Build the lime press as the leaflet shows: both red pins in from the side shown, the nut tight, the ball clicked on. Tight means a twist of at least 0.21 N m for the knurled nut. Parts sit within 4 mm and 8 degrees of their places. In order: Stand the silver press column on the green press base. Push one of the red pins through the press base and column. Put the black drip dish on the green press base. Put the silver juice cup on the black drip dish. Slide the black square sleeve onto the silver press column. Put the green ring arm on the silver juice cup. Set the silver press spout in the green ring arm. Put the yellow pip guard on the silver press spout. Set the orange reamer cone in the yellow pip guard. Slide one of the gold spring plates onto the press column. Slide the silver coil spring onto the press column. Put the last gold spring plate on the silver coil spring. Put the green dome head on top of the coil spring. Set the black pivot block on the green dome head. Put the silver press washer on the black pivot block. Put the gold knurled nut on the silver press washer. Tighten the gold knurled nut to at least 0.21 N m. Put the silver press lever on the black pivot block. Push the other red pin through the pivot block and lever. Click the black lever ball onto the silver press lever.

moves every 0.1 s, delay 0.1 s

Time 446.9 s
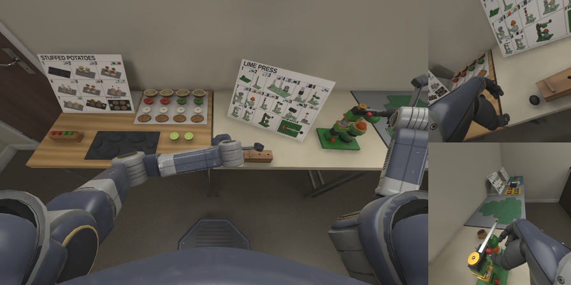C558 R654611349506572569600499493016t515525625i515568625m506544574r490540566l479539559e601613250 L513654333500600502516502401043t515482625i524424625m506424625r490460566l479461559e439611295 E500558

L531511502499494500500
L519506501500496500500
L507501499
L500499499
hold
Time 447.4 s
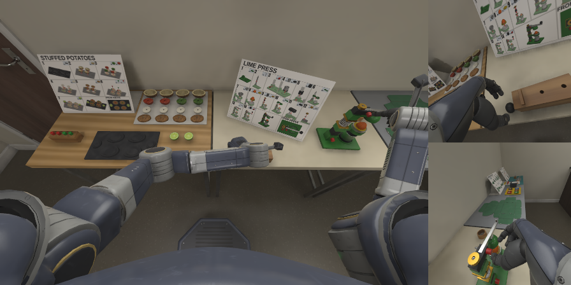C558 R654611349505572569600500493016t515525625i515568625m506544574r490540566l479539559e600613250 L527659333499600500526500404043t515482625i524424625m506424625r490460566l479461559e456609297 E500558

hold
hold
hold
L498499499
hold
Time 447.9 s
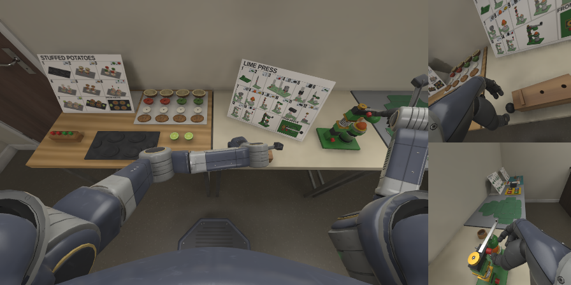C558 R654611349505572569600500493016t515525625i515568625m506544574r490540566l479539559e600613250 L527659334499600500526500404043t515482625i524424625m506424625r490460566l479461559e456609297 E500558

hold
hold
L499510500500500499500
L498520501
L498521500
